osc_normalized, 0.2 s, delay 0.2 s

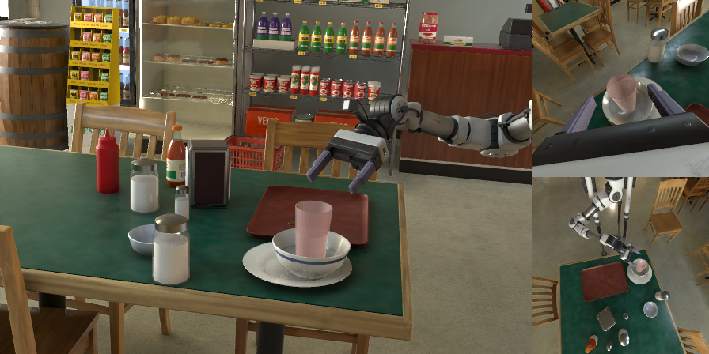R 690 65 876, 45 71 -53, 84 -54 0, 92. Camera 636 1314 1258, 14 -95 -29, -99 -16 5

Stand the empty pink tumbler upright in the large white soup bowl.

done
